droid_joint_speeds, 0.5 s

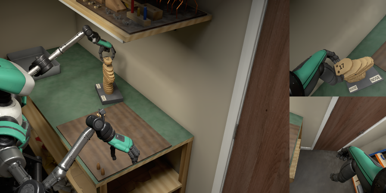R joints 81 69 -40 106 -114 96 -142, 524 -362 278, 1 0 -100, 98 -21 1, 61, tips 15 9 124, 21 85 126, 4 85 125, -12 86 122, -28 88 109. L joints 90 60 -43 61 66 -83 -2, 606 528 270, 3 0 -100, -99 -10 -3, 44, tips 14 -16 124, 24 -75 125, 7 -75 125, -10 -43 56, -22 -42 51. Torso joints 225. Base. Camera 318 -1337 1248, 23 80 -56, 97 -26 3

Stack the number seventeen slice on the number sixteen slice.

[0.00, 0.00, 0.00, 0.00, 0.00, 0.00, 0.00, 0.35, 0.000, 0.000, 0.000, 0.000, 0.000, 0.000, 0.000, 0.000, 0.000, 0.000, 0.000, 0.000, 0.000, 0.000, 0.000, -0.11, 0.04, 0.01, 0.06, 0.03, 0.07, 0.02, 0.70, 0.000, 0.000, 0.000, 0.000, 0.000, 0.000, 0.000, 0.000, 0.000, 0.000, 0.000, 0.000, 0.000, 0.000, 0.000, 0.000, 0.000, 0.000, 0.000]
